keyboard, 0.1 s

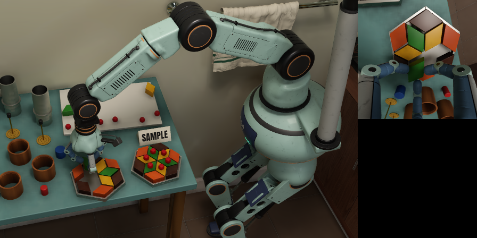R -181 1194 995, 0 100 0, -63 0 -78, 31, tips 0 -26 133, 19 11 133, -19 11 132. Base. Camera 1248, 5 70 71, 100 -8 0

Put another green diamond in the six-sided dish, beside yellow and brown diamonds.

> x15
